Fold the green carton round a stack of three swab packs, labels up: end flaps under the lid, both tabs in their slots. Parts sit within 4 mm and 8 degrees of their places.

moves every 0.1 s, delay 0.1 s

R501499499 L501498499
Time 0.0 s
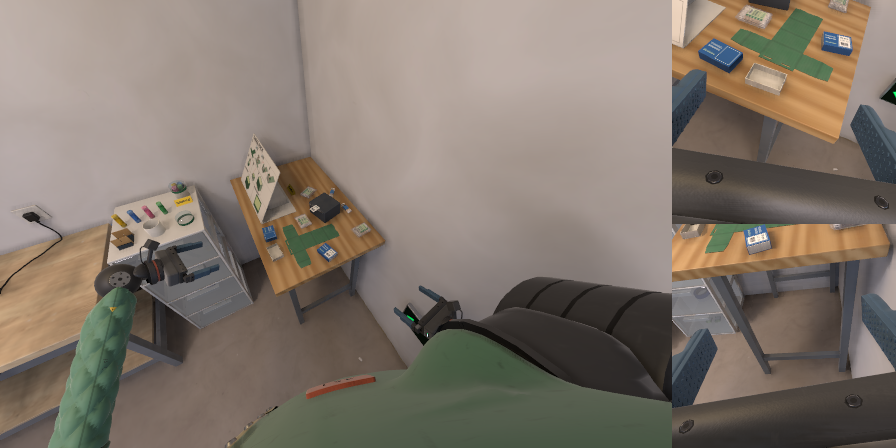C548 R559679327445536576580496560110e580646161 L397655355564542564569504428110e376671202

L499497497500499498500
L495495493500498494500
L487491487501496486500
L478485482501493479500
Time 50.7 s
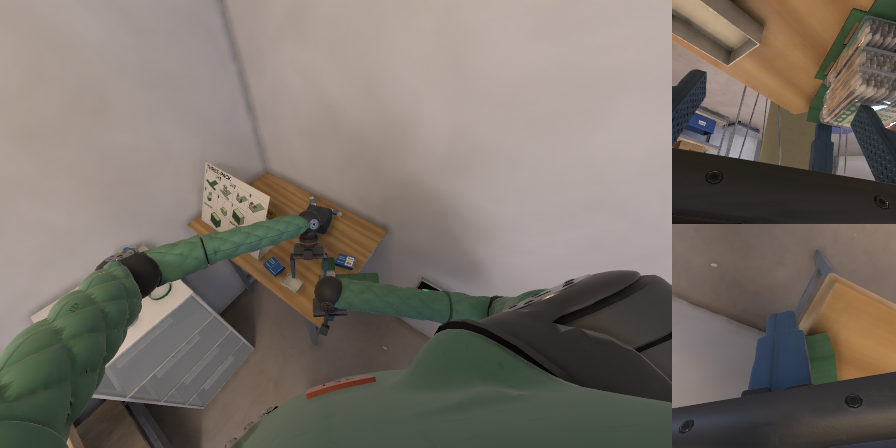C549 R496710321500600500400500496000e619662303 L475699356499582443600502501110e381618312

R497484506506500501500
R495483509509500501500
R494483513510500500500
R495485518510500500500e495496514
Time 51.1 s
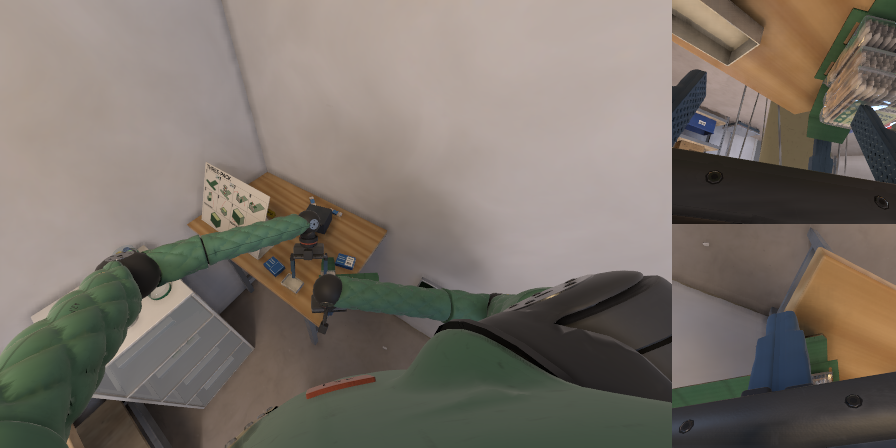C549 R494703325500599511400500496000e618661305 L475699356499582443600502501110e380618312

R499486521512500501500e500493514
R502487523514500501500 Le505499504
R504490523517500501500
R504492523519500501500
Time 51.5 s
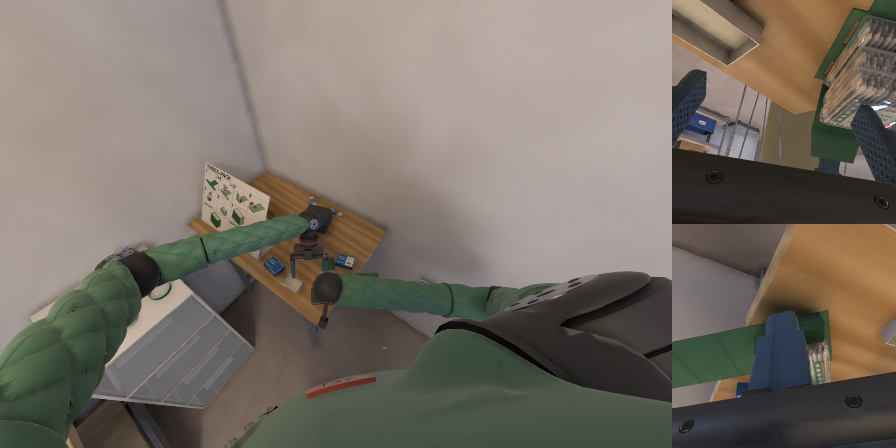C549 R495698335499595530400500496000e620658309 L475699356499582443600502501110e381617312

R505494521518500501500
R504496518515500500500
R502498516511500500500
R499499514507500500500
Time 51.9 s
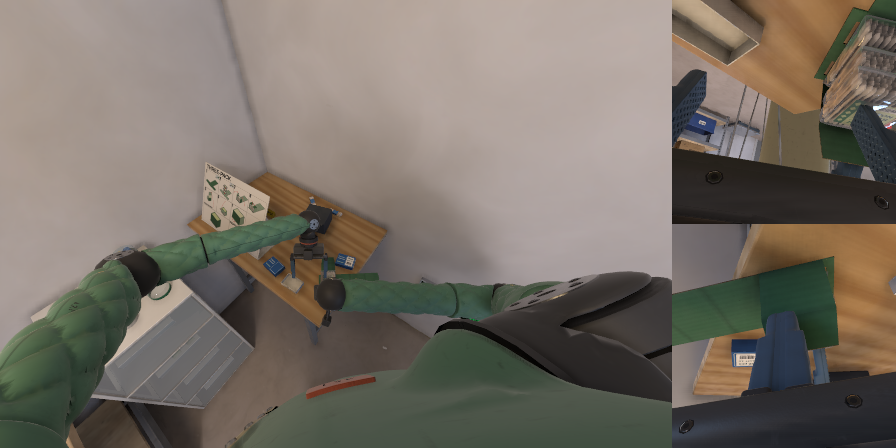C549 R496697343498587549400500496000e622656310 L475699356499582443600502501110e380617312

R499499514
R499499513502500500500e499495510
R499498513
R499498511
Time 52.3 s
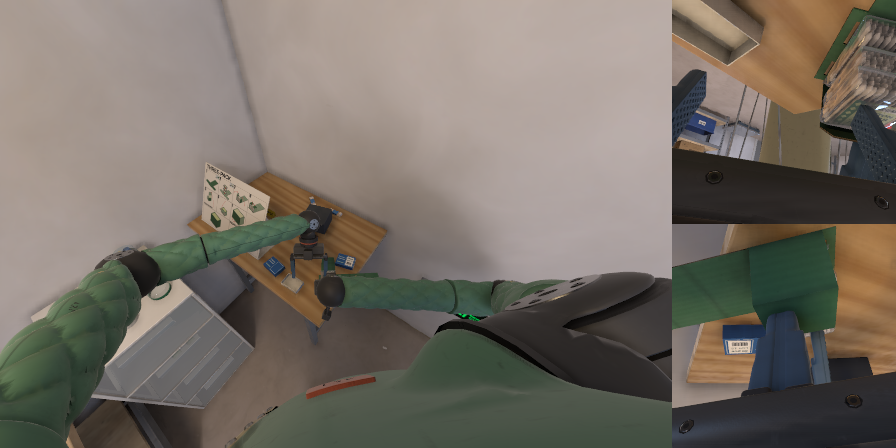C549 R496697349498585553400500496000e622655312 L475699356499582443600502501110e380617312

R499502508
R499505504 L499500498
R500506501 L499494501
R500505500 L498487506501500501500
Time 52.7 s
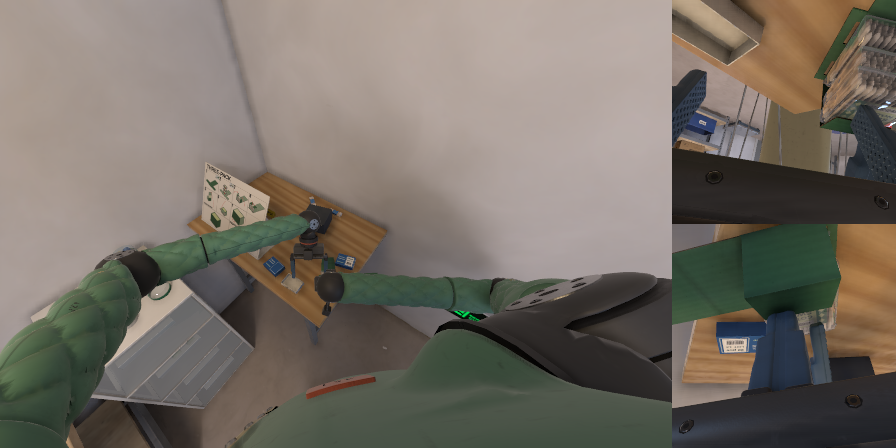C549 R496698352498585553400500496000e622654313 L475699356499582443600502501110e380617312

L499485515506500501500
L500488524511500501500
L500495528514500501500
L500501528516500501500e503490508
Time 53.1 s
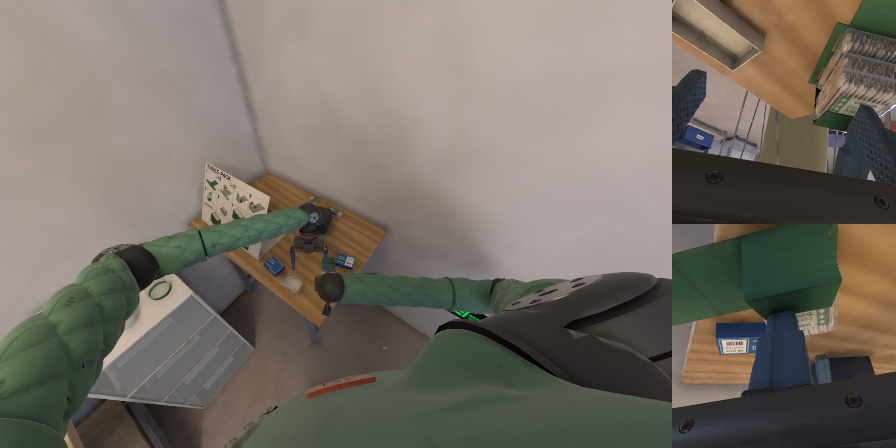C549 R496699353498584554400500496000e622655313 L475694364498587452600504501110e380614315

L500503527516500501500
L501502527517500501500
L501503527517500500500
L501502527517500500500
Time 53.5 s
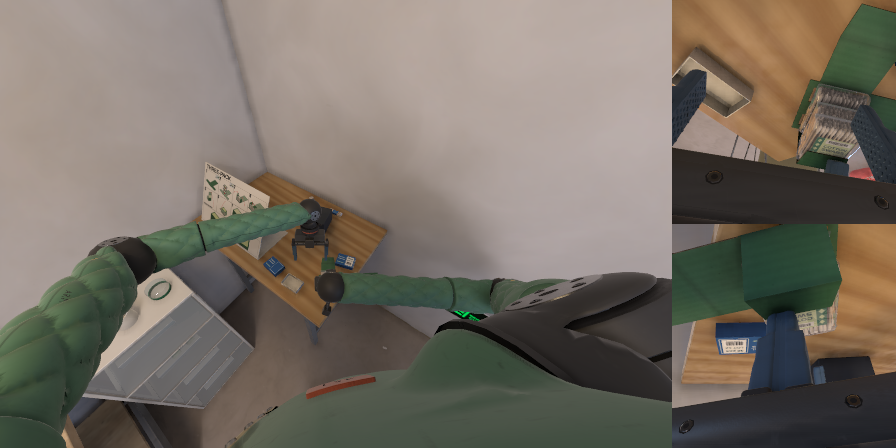C549 R496698353498584554400500496000e622655313 L476696378497597476600504502110e380609317

L500502527516500501500
R500504499 L500502526516500501500
L500501523514500500500
L500500517511500500500
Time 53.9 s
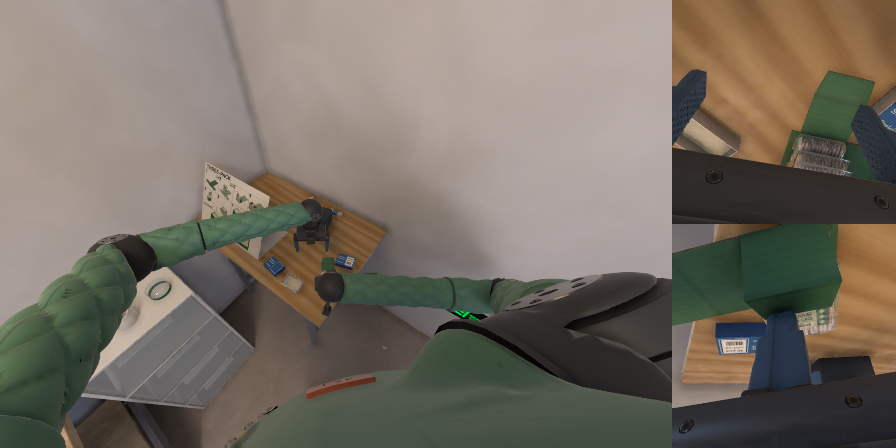C549 R496699353498584554400500496000e622655313 L476697388496600496600504503110e380608317

R500504499499500500500 L500500509506500500500
L500499502
L500499499501500500500
hold
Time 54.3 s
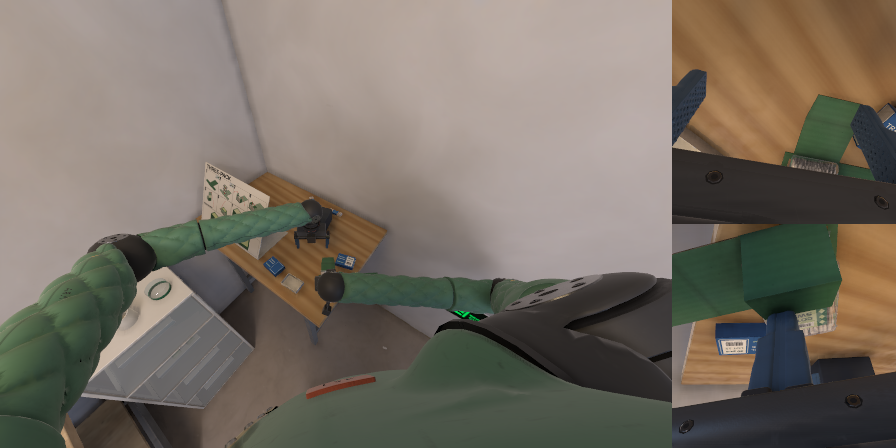C549 R496699353498585553400500496000e622654313 L476698392496600503600504504110e380608317

hold
L500507498
L500516499
L500523499e511510501
